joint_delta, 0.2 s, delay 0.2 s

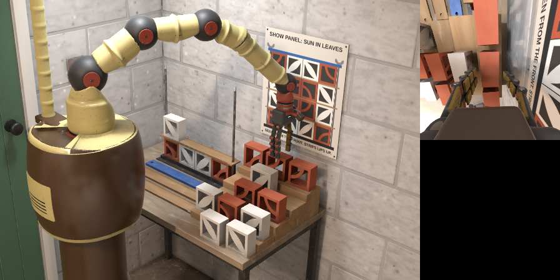R joints 20 56 21 55 0 47 -114, 737 -258 243, 0 0 -100, 100 6 0, 69. Torso joints 410. Base. Camera -917 -1638 1255, 61 67 -41, 74 -67 1

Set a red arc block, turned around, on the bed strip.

R501521506491504477496469 B500500500
